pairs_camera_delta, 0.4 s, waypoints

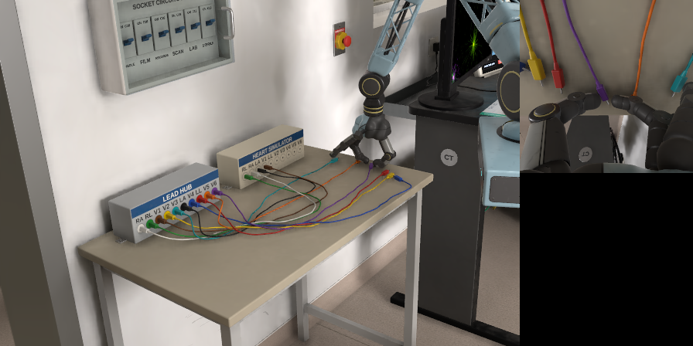R 356 -30 2078, 4 88 47, -77 -27 57, 16, tips 0 -21 158, 30 124 157, 0 18 160, -30 125 157. Base. Camera 799, -6 -92 -38

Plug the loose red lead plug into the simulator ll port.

position x=-5 y=-18 z=-9 thumb thumb_x=+0 thumb_y=+0 thumb_z=+1 index index_x=+0 index_y=+0 index_z=+0 middle middle_x=+0 middle_y=+1 middle_z=+0 ring ring_x=+0 ring_y=-1 ring_z=+1 | base forward=+0 left=+0 turn_left=+0.0
